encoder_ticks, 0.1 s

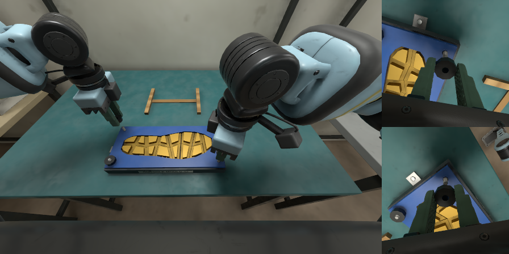R joints 123 28 -76 126 100 -101 -147, 364 -80 98, 0 -1 -100, -92 40 0, 26. L joints 132 50 -90 111 100 -96 157, 477 230 98, 0 0 -100, 100 9 0, 28. Torso joints 345. Base. Head 0 52. Camera 210 0 389, 62 0 -78, 0 -100 0
3447,2361,1182,3476,3187,894,374,26,3554,2613,1026,3315,3185,961,3837,28,345,0,0,2048,2048,2635

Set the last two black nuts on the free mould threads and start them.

3428,2364,1168,3484,3161,903,374,14,3536,2617,1019,3324,3167,976,3840,14,345,0,0,2048,2048,2635
